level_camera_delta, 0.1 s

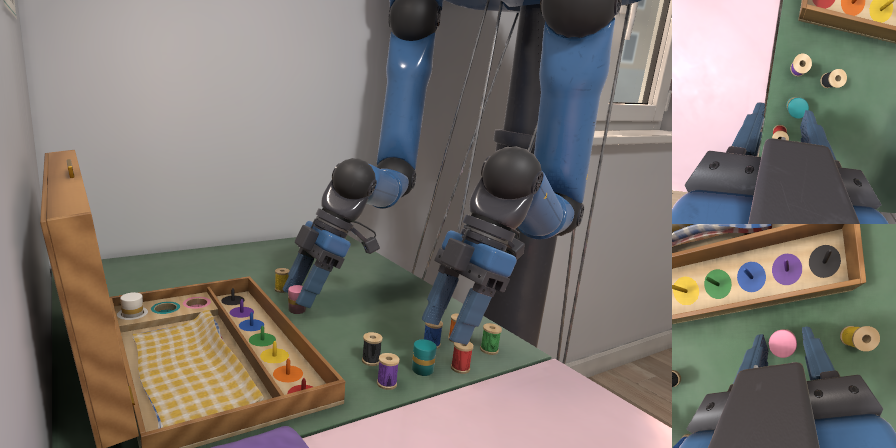R -47 377 828, -40 89 -22, -47 1 88, 48. L 170 327 636, -33 93 -18, -47 0 88, 50. Base. Camera 410, 1 29 96, 100 -5 0

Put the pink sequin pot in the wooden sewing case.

R500500500500500500478 L500500500
